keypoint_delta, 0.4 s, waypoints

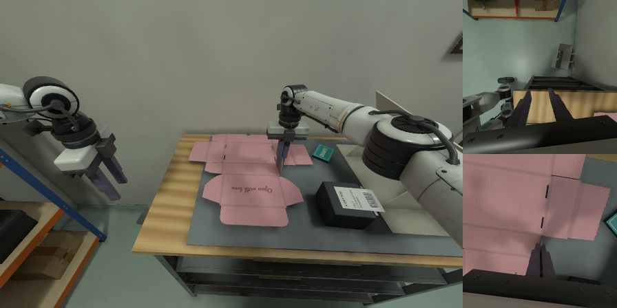R 189 465 464, 0 99 -11, 100 0 -5, 2. L -315 383 284, -1 100 0, -13 0 99, 45. Base. Head 0 42. Camera 520, 0 67 74, 100 0 0

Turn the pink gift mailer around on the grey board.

R401498393494499509481500495 L500500500 B500500500
